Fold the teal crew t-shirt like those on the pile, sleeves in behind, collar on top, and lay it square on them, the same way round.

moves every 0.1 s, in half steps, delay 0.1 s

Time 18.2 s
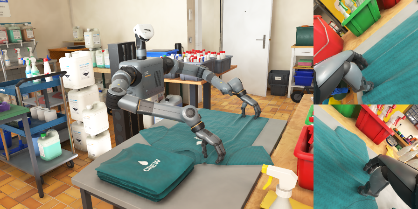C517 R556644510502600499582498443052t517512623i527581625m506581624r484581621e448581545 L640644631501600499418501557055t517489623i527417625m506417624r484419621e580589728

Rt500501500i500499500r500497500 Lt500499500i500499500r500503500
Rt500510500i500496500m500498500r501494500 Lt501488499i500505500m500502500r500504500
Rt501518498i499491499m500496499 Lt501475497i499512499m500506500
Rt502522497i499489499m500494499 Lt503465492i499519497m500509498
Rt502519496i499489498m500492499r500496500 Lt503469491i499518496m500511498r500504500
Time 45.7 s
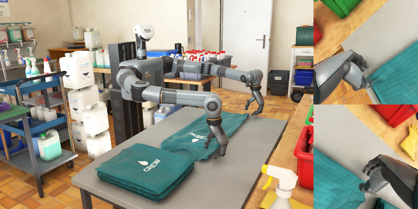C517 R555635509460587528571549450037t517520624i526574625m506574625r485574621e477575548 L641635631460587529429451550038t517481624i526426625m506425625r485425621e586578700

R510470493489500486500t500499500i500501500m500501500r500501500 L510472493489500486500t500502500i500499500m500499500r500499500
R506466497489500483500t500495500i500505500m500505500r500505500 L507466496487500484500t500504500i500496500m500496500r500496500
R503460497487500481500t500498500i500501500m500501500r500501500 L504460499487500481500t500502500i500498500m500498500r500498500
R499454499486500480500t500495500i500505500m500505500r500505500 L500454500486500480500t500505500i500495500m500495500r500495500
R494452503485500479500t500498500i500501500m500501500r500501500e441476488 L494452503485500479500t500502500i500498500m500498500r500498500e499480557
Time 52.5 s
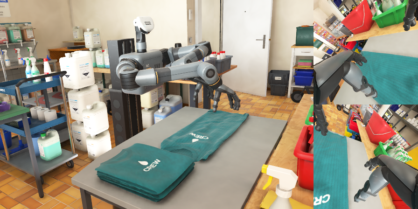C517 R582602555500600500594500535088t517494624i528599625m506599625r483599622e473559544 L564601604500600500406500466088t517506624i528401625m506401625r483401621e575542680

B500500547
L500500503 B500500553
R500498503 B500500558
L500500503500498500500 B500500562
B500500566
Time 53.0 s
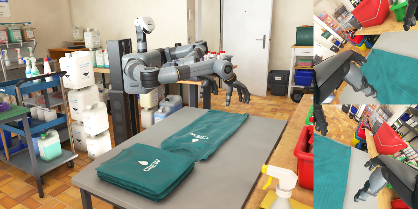C517 R603602581500600500585500553088t517494624i528599625m506599625r483599622e500559549 L576602625500600500415500448088t517506624i528401625m506401625r483401621e572542703

R501500501 B500500571
B500500574
B500500577
B500500580
B500500582
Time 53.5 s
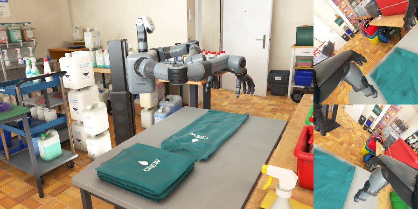C517 R624602623500600500567500574088t517494624i528599625m506599625r483599622e534559564 L585602658500600500433500426088t517506624i528401625m506401625r483401621e559542732

B500500583
B500500584
B500500584
B500500584
L499498501 B500500583
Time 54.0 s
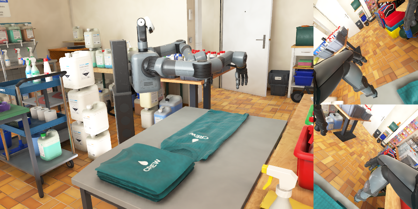C517 R632602676500600500540500591088t517494624i528599625m506599625r483599622e565559591 L584602697500600500460500408088t517506624i528401625m506401625r483401621e536542759

B500500583
B500500581
B500500579
B500500576
B500500572
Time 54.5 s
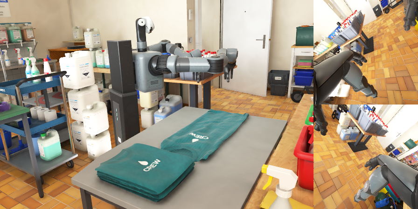C517 R623602727500600500511500599088t517494624i528599625m506599625r483599622e585559626 L571601732500600500490500401088t517506624i528401625m506401625r483401621e507542776

B500500568
L501500499 B500500564
B500500561
B500500556
B500500550
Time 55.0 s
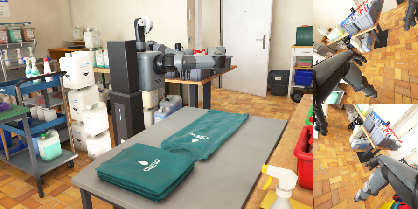C517 R605602765500600500485500599088t517494624i528599625m506599625r483599622e593559656 L553602757500600500515500401088t517506624i528401625m506401625r483401621e481542783

R500498497 B500500544
B500500538
B500500533
R501500499 L500500497 B500500527
B500500521
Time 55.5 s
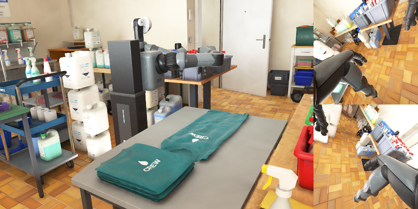C517 R589601785500600500470500595088t517494624i528599625m506599625r483599622e595559675 L539602769500600500530500405088t517506624i528401625m506401625r483401621e465542785

R501500499 B500500514
R503500497 L501498499500502500500 B500500507
B498500502
L501500499 B491500500
B479500499
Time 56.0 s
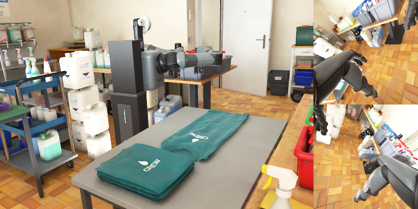C517 R585602789500600500467500594088t517494624i528599625m506599625r483599622e594559677 L536602772500600500533500406088t517506624i528401625m506401625r483401621e461542783

B468500499
B458500500
R494494494 B450500500
B443500500
B439500500
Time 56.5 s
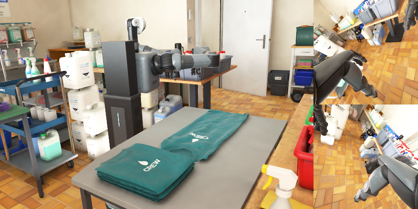C517 R574602770500600500467500594088t517494624i528599625m506599625r483599622e581559656 L525602753500600500533500406088t517506624i528401625m506401625r483401621e449542762

B436500501
B435500501
B437500500
B441500500
B446500500
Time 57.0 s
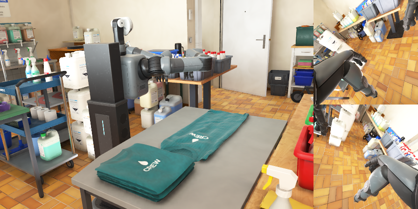C517 R556601739500600500467500594088t517494624i528599625m506599625r483599622e564559626 L506601722500600500533500406088t517506624i528401625m506401625r483401621e431542732

B453500500
B463500500
B473500500
B484500500
hold
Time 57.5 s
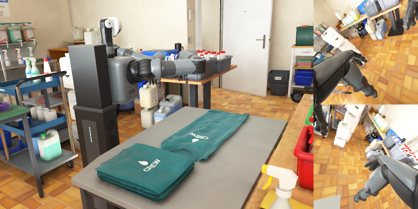C517 R545601721500600500467500594088t517494624i528599625m506599625r483599622e554559610 L495601703500600501533500406088t517506624i528401625m506401625r483401621e422542716

B500500494
B501500484
B500500472
R501498493 B500500462
L503498494 B500500453
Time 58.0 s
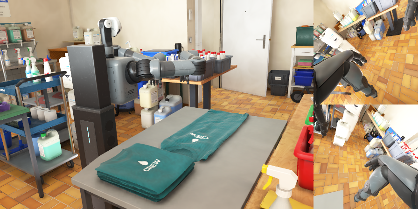C517 R551602714500600500472501596088t517494624i528599625m506599625r483599622e554559600 L501602700500600500528500404088t517506624i528401625m506401625r483401621e430542716

B500500446
R501500501 B500500439
R501498499 B500500434
R500498497 B500500428
B500500424
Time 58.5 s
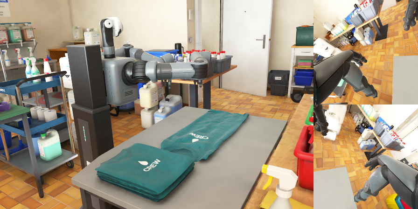C517 R573601683500600500494500600088t517494624i528599625m506599625r483599622e549558569 L520602680500600500505500400088t517506624i528401625m506401625r483401621e456542711

B500500421
B500500421
B500500421
L499498499 B500500422
B500500424
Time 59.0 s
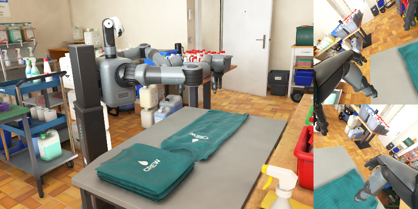C517 R589602635500600500524500597088t517494624i528599625m506599625r483599622e533559534 L538602648500600500475500403088t517506624i528401625m506401625r483401621e486542697

B500500429
B500500435
B500500441
B500500448
L500500503 B500500457
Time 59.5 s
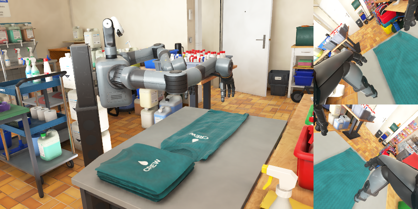C517 R591602592500600500548500588088t517494624i528599625m506599625r483599622e512559510 L545601617500600500452500412088t517506624i528401625m506401625r483401621e506542679

R500500503 B500500466
B500500475
L499500504 B500500485
R500498506
L500500503
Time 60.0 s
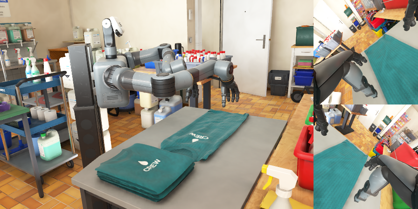C517 R589602575500600500557500582088t517494624i528599625m506599625r483599622e504559503 L545601605500600500443500418088t517506624i528401625m506401625r483401621e512542673

hold
hold
R500500497
hold
hold
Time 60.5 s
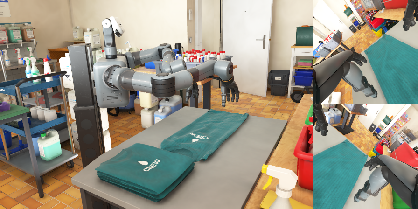C517 R589601576500600500557500583088t517494624i528599625m506599625r483599622e504559503 L546601606500600500443500418088t517506624i528401625m506401625r483401621e512542673

hold
R500506500 L500506500e500496497
R499514499 L499514499e499490496
R496524499 L497522497e497482491
R494530497500502500500 L499530496e497480489
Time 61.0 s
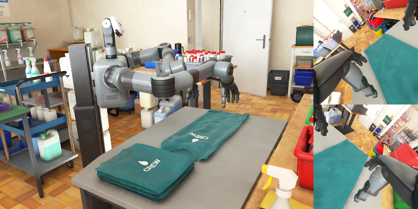C517 R588605576500600500557500582088t517494624i528599625m506599625r483599622e504560503 L545605606500600500443500418088t517506624i528401625m506401625r483401621e512540672

R494534494 L499536496500502500500e499486484
R496538496 L500540497e502500487
R496542499 L499542499e504516493
R497542500 L499542499e504518493
R497544500500502500500 L500542500
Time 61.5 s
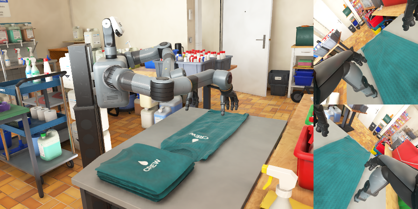C517 R587615575500600500557500582088t517494624i528599625m506599625r483599622e503563502 L545616605500600500442500418088t517506624i528401625m506401625r483401621e512541668

R499542499 L500542500
R499542499 L499542501
R500542500 L499542499
R499544501 L500542500
R500544500 L499544501
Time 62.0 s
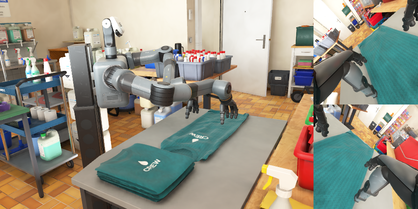C517 R587627575500600500558500581088t517494624i528599625m506599625r483599622e503569503 L545628605500600500442500418088t517506624i528401625m506401625r483401621e514547667

R500542500 L499544501
R499542501 L500540500
R500540500 L500538500
R500536500 L499536499e501514493
R500528500 L500528500e501508493
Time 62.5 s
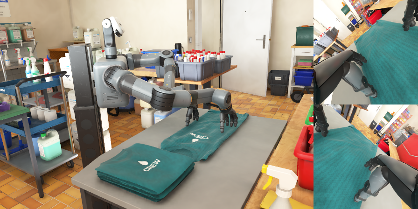C517 R587639575500600500558500581088t517494624i528599625m506599625r483599622e503573504 L545639605500600500442500418088t517506624i528401625m506401625r483401621e514553664

R500518500 L500516500
L499508501
hold
L500500500
hold
R500500500
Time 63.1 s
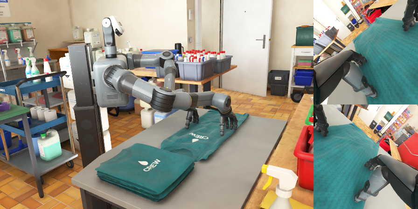C517 R587641575500600500558500581088t517494624i528599625m506599625r483599622e503574505 L545641605500600500442500418088t517506624i528401625m506401625r483401621e514554664

R499504499 L500504500
R499508499501500499500 L500508500501500499500
R500508500
hold
hold
hold
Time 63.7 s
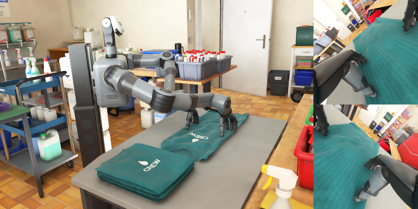C517 R587643575501600500558499581088t517494624i528599625m506599625r483599622e503575505 L545642605501600501442501418088t517506624i528401625m506401625r483401621e514555663

hold
R500502500 L500504500
R500504500 L500508500
R499504501
hold
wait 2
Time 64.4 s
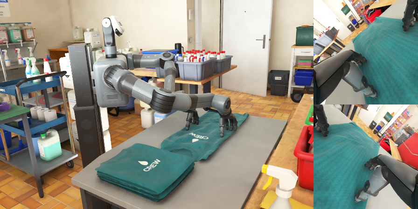C517 R587643575501600501558499581088t517494624i528599625m506599625r483599622e503575505 L545643605501600501442501418088t517506624i528401625m506401625r483401621e514556663

R500504500 L499504501
R500506500 L499506501
L500506500m500500499
R500504500 L500506500
Lt499499500
R500504500
Ri500499499 Lm500501501
